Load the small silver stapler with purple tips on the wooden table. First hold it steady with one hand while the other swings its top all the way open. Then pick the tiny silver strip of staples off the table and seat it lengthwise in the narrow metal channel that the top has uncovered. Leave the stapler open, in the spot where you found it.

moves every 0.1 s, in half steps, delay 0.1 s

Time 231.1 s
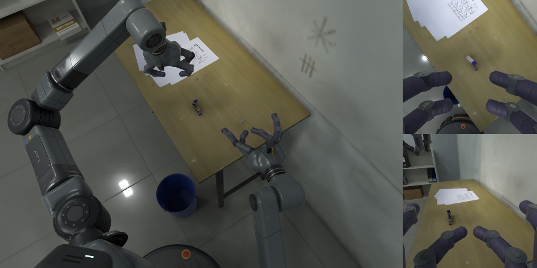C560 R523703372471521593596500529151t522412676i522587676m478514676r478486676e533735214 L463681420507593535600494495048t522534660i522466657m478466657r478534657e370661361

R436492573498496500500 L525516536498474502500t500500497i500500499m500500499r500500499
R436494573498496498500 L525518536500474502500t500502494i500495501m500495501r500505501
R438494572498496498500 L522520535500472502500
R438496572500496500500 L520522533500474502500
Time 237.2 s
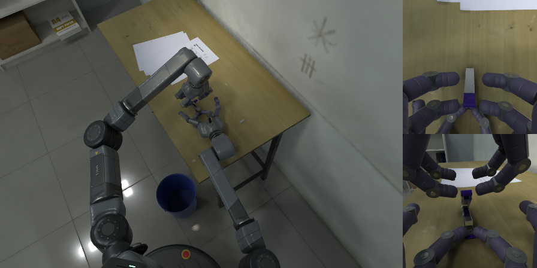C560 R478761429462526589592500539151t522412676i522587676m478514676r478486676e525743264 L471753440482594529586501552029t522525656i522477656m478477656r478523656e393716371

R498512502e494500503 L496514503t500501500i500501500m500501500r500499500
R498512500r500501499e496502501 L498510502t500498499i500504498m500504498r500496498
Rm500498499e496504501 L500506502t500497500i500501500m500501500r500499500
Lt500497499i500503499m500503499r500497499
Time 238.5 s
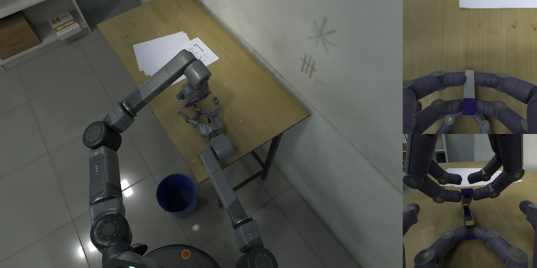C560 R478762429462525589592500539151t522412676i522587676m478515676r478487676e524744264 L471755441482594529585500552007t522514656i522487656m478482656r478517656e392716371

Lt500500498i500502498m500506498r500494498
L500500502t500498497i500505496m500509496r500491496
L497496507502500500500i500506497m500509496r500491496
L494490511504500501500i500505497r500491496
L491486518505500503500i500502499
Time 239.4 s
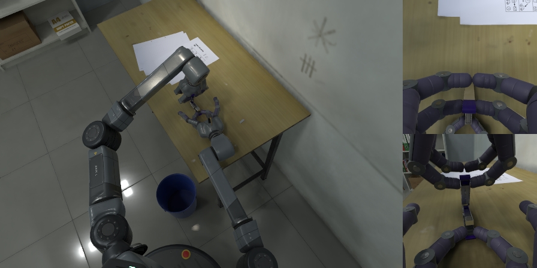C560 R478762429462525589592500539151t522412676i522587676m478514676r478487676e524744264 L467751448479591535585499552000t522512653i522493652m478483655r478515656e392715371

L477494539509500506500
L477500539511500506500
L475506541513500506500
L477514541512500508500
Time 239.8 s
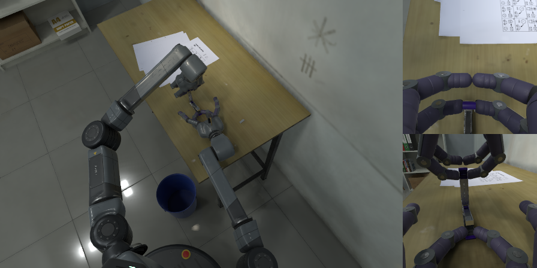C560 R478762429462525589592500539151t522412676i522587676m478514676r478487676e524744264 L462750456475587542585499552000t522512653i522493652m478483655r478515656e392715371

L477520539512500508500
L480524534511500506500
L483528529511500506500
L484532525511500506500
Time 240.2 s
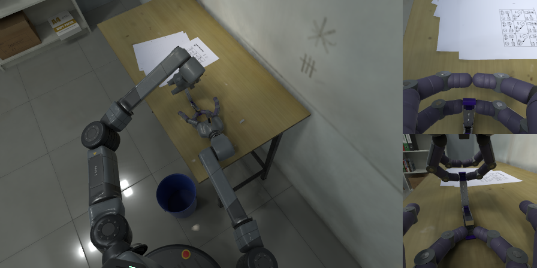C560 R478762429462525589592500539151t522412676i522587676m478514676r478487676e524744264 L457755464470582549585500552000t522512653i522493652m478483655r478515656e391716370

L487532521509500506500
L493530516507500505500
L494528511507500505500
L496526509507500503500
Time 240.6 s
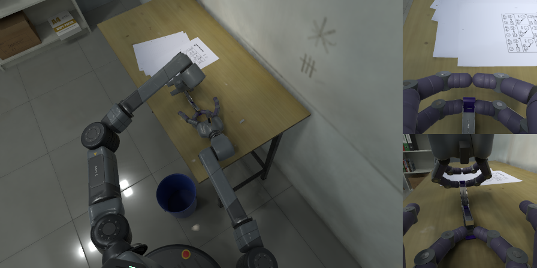C560 R478762429462525589592500539151t522412676i522587676m478514676r478487676e524744264 L455761467467578553585500553000t522512653i522493652m478483655r478515656e390717370

L497520507
L499512504
hold
hold
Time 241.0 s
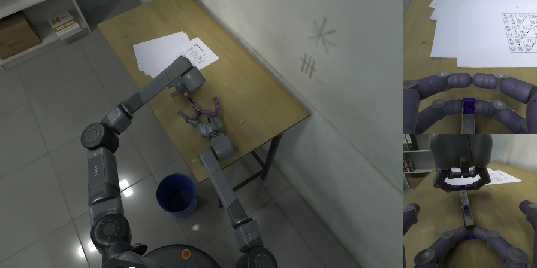C560 R478762429462525589592500539151t522412676i522587676m478514676r478487676e524744264 L454763468467577555585499553000t522512653i522493652m478483655r478515655e390717370

R502502500t500521501i500478500m500560498r500439497 L500504502t500501500i500498501m500507497r500493497
R502494500498502498500t500513500i500486500m500575494r500424493 L500502502t500506502i500492503m500501499r500500499
R505488493t500501499i500499499m500577491r500422490 L500500502t500511502i500485503m500494500r500507500
R509480480t500488499i500516499m500538495r500463495 Lt500512503i500484504m500492501r500509501
R527466457t500490500m500509501r500491501e549510465 L502490498i500488502m500492501r500509501
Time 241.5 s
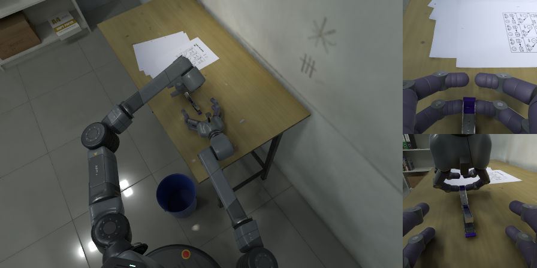C560 R479761428463526589592500539136t522422676i522577676m478588672r478412672e526745262 L454763468467577554585499553016t522520655i522484655m478481655r478519655e390717370

R539454432t500494501m500496505r500505505e569516445 L502486498m500495501
R548458414502502502500t500496500m500494504e574528428 L502476498t500501500m500498500r500502500
R548470406502504502500 L504464497500502502500
R550480406t500500499 L518452487494514503500
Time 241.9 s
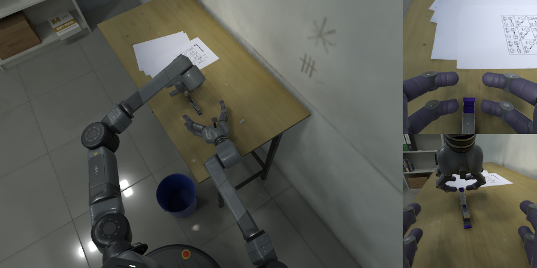C560 R487752413464526590593500537151t522412676i522588676m478589675r478411675e541752247 L454759468467577555585499552031t522525656i522475656m478475656r478526656e390717370

R552486405502502502500 L536446475486526502500
R552490403502504502500e552524407 L551450466484530503500
R552496403e548516406 L560460463484532503500
R550494408500502500500e542510407 L564474460482532503500
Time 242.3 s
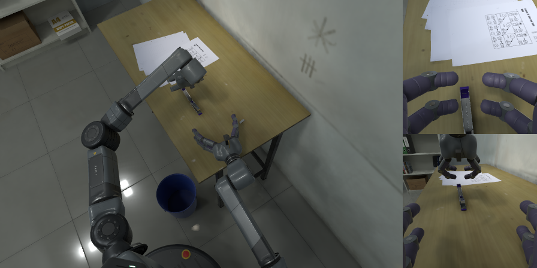C560 R499749392467524591594500534151t522413676i522588676m478588676r478412676e552758228 L464749462475581553593505535031t522525656i522475656m478475656r478526656e393715371

R546496415500502500500e535506412 L564482458482532503500
R535496433502502502500e526500430 L566488458484532503500
R524496453e517498450 L567490457484532501500
R512498477500500500500e510496476 L567496457482530501500
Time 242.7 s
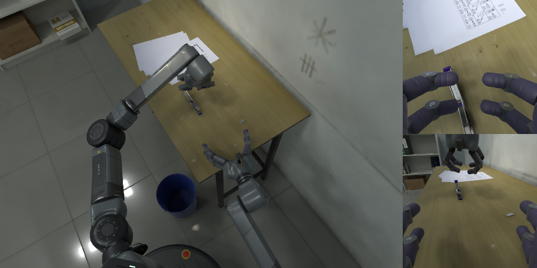C560 R507748376469523592595500532151t522413676i522588676m478588676r478412676e556759215 L476745454484586548599511513031t522525656i522475656m478475656r478526656e397715372

R503500493 L568502459482530503500
L568506459484532503500
L568508457484532503500
L568510457482532503500
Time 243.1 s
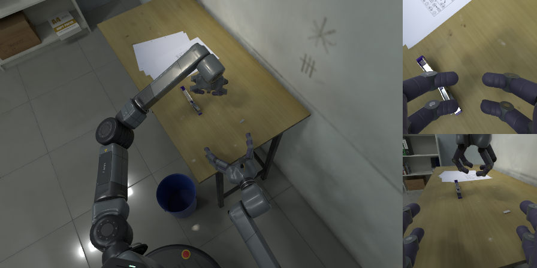C560 R509748374469523592595500532151t522413676i522588676m478588676r478412676e558758211 L491745445493592539598513488031t522525656i522475656m478475656r478526656e405715373

L568514459482532501500
L566518460484530501500
L566520460484530503500
L566524460484532503500
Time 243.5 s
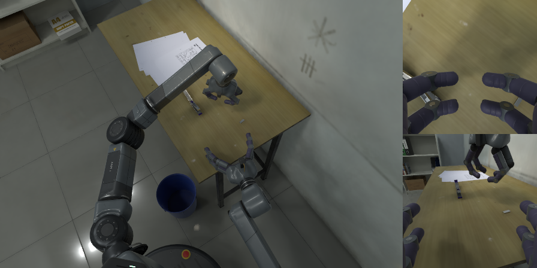C560 R509748374469523592595500532151t522413676i522588676m478588676r478412676e558758211 L508749434500596527591511461031t522525656i522475656m478475656r478526656e418716374

L564528460484532503500
L560536463482532503500
L557542465482532501500
L552548470484530501500
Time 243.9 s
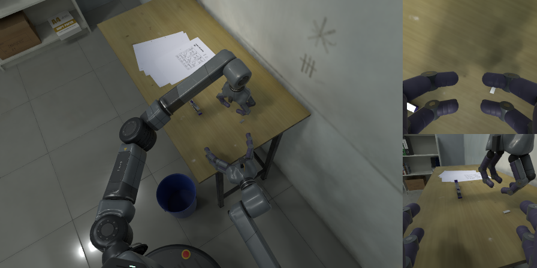C560 R508748373469523592595500532151t522413676i522588676m478588676r478412676e558758212 L522756425502599513579507438031t522525656i522475656m478475656r478526656e429718373

L542548476486526501500
L529540483490520502500
L518528489494514501500
L509514494496508499500
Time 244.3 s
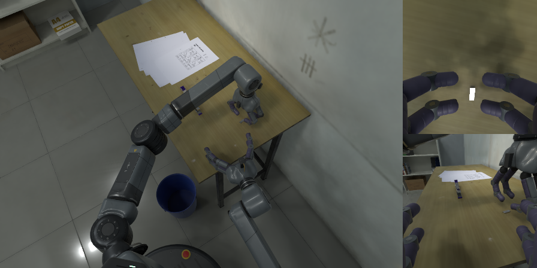C560 R509748374469523592595500532151t522413676i522588676m478588676r478412676e558758212 L530766420502600504566502425031t522525656i522475656m478475656r478526656e436721371

hold
hold
hold
hold
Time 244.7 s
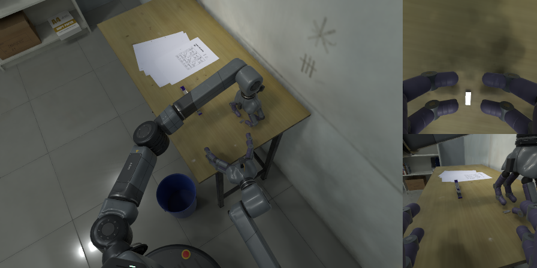C560 R509748373469523592595500532151t522413676i522588676m478588676r478412676e558758211 L531767420502600502564500423031t522525656i522475656m478475656r478526656e437721371

L496508501
L494516501502500500500
L496518501
L500516500
L500514500
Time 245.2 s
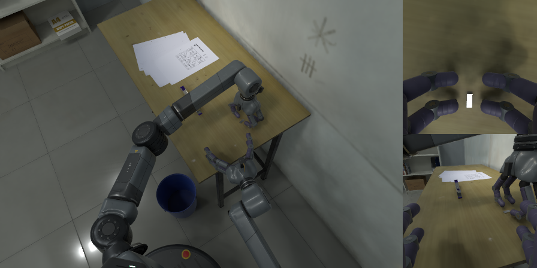C560 R509748374469523592595500532151t522413676i522588676m478588676r478412676e558758211 L530770420503600503564501423031t522525656i522475656m478475656r478526656e435722371

L500510500
L500506500
L500508500
hold
Lm500501501
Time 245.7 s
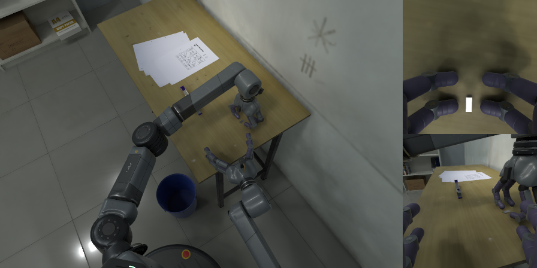C560 R508748373469523592595500532151t522413676i522588676m478588676r478412676e558758211 L531772420503600503564500423031t522525656i522475656m478474655r478525655e435723371

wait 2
L498506502t500495500i500505500m500504501r500496501
L498504500m500504501
L500502500i500505500m500504501r500496501
L500502500t500497500i500505500m500505501r500496501
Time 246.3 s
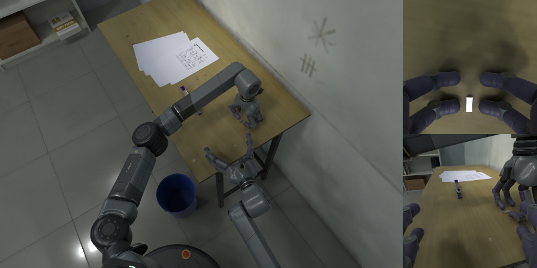C560 R508748373469523592595500532151t522413676i522588676m478588676r478412676e558758211 L530771420502600503564501423022t522521656i522479656m478478656r478522656e435723371

Li500505500m500505500r500495500
Lt500497500i500505500m500505500r500495500
Lt500497500i500505500m500505500r500495500
Lt500496500i500505500m500505500r500496500
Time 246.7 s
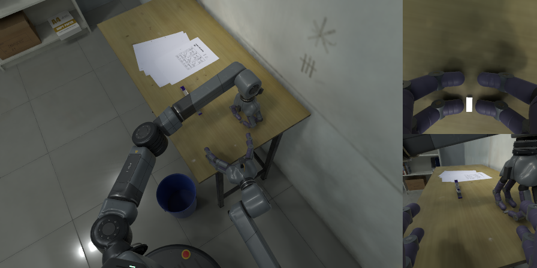C560 R508748373469523592595500532151t522413676i522588676m478588676r478412676e558758211 L530771420502600503564501423015t522518656i522484656m478483656r478517655e435723371

Lt500496500i500505500m500505501r500496501
Lt500496500i500505500m500505501r500496501
Lt500496500i500505500m500505501r500496501
Lt500496500i500505500m500502500r500498500
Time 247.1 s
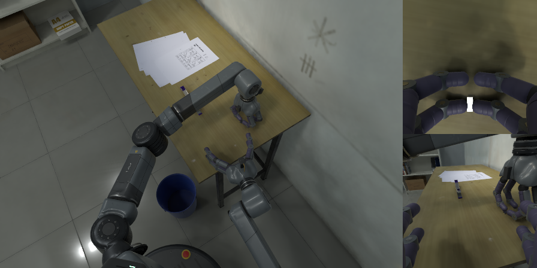C560 R508748373469523592595500532151t522413676i522588676m478588676r478412676e558758211 L530771420503600503564501423003t522513656i522490656m478489657r478513656e435723371

Lt500496500i500504500m500500499r500500499
Lt500495499r500500499
Lt500495500
Lt500499499i500503498m500503499r500497499
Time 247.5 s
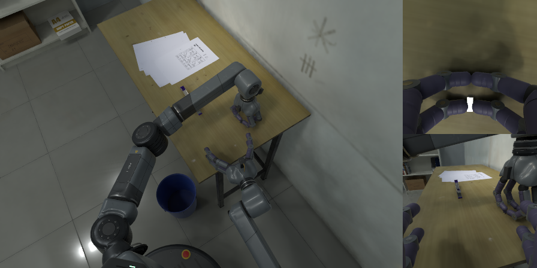C560 R509748373469523592595500532151t522413676i522588676m478588676r478412676e558758211 L530771420502600503564501423000t522509657i522493657m478488656r478513655e435723371

Lt500500498i500504497m500504499
Lt500500497i500505496m500505498r500496498
Lt500498498i500505497m500505498r500495498
Lm500505498
L500496500
L500488500
L500482500
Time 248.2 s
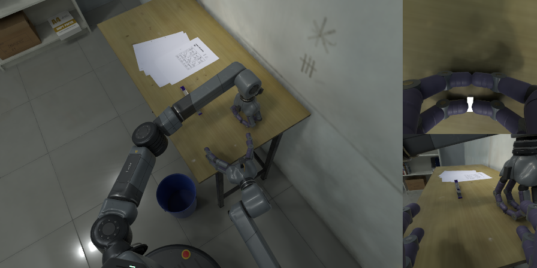C560 R509748373469523592595500532151t522413676i522588676m478588676r478412676e558758211 L530771420502600503564501423000t522510655i522494655m478489656r478513655e435722371

L500480500
L500480500t500499500i500502499m500503499r500497499
L500480500
L500484500
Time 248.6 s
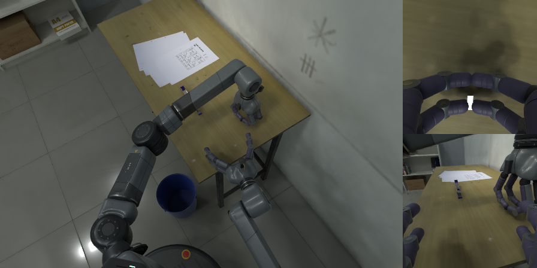C560 R509748373469523592595500532151t522413676i522588676m478588676r478412676e558758211 L530767420503600503564501424000t522510656i522494656m478489656r478512656e436721371

Lt500499499
L500498500m500503498
hold
Lt500499499
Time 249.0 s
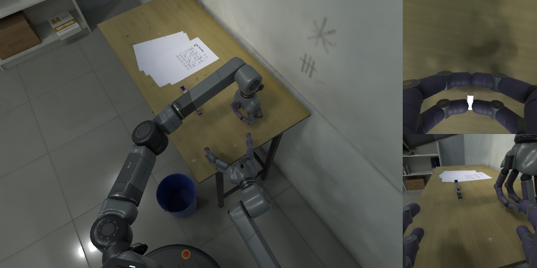C560 R509748373469523592595500532151t522413676i522588676m478588676r478412676e558758211 L530765420503600503564501424000t522510656i522494656m478489656r478512656e436720371

hold
hold
L494486501500492500500
L485472505500482500500
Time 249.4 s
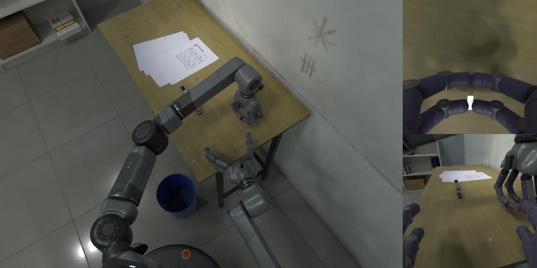C560 R509748373469523592595500532151t522413676i522588676m478588676r478412676e558758211 L530765420502600503565501424000t522510655i522494656m478489656r478513656e436720371

L472458511500474500500
L460454515500468500500
L451458519500464500500
L445464520500462500500
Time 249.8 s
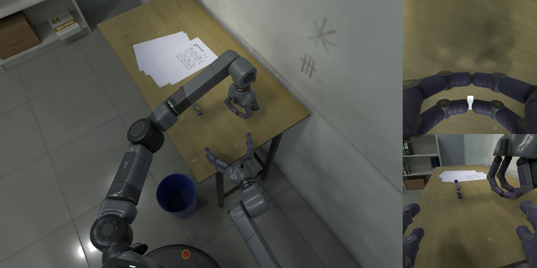C560 R509748373469523592595500532151t522413676i522588676m478588676r478412676e558758211 L522755423502600504582501442000t522510655i522494656m478489656r478513656e430717373

L439470521498462500500
L437476524498462500500
L436484526500462500500
L433488524500462500500
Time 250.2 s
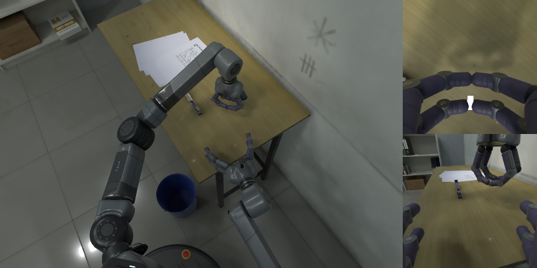C560 R509748373469523592595500532151t522413676i522588676m478588676r478412676e558758211 L508750429501600504595500468000t522510655i522494656m478489656r478513656e421716374

L433492524500462500500
L433496524500462500500
L433502524498462502500
L434506526498464502500
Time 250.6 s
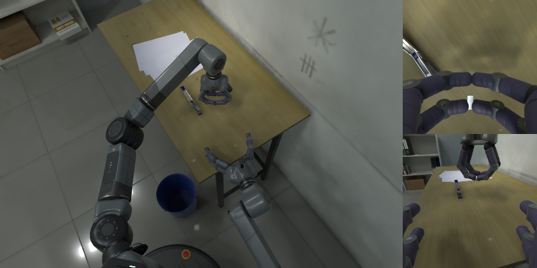C560 R509748373469523592595500532151t522413676i522588676m478588676r478412676e558758211 L493749434500600504600500497000t522510655i522494656m478489656r478513656e411716374

L436510526500464500500
L435514524500462500500
L437522524500462500500
L441530523500462500500
